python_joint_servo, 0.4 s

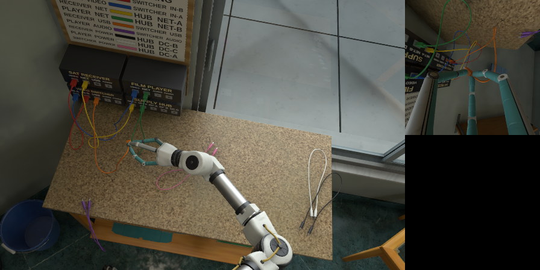R joints 55 49 -72 93 -60 33 46, 594 22 254, 28 86 -43, -86 42 28, 10, tips 0 -20 200, 7 3 200, -7 3 200. Torso joints 453. Base. Camera 99 -202 1419, 45 -3 -89, 11 -99 8
arm.servo_j([0.958, 0.851, -1.252, 1.631, -1.041, 0.579, 0.797])
arm.gripper.move(0.010)
arm.move_thumb(0.000, -0.020, 0.200)
arm.move_index(0.007, 0.003, 0.200)
arm.move_middle(-0.007, 0.003, 0.200)
torso.move(0.453)
base.move(0.000, 0.000, 0.000)

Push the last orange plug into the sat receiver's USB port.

arm.servo_j([0.692, 0.708, -1.080, 1.667, -1.034, 0.259, 0.487])
arm.move_index(-0.007, 0.002, 0.195)
arm.move_middle(0.007, 0.001, 0.195)
